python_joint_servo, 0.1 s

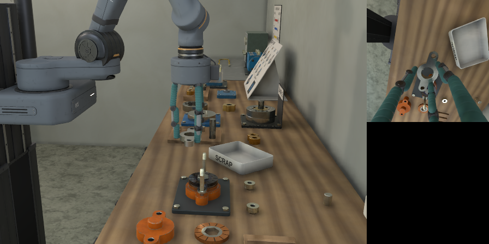R joints -12 29 16 132 -10 36 4, 470 -49 973, 1 -1 -100, 50 87 0, 58. Torso joints 804. Base. Camera 549 -1054 1295, -9 96 -28, 100 10 0
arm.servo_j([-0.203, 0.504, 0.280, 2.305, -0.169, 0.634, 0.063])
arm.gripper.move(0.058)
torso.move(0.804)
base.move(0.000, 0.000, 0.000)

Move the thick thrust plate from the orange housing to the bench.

arm.servo_j([-0.300, 0.523, 0.358, 2.403, -0.108, 0.436, 0.185])
arm.gripper.move(0.049)
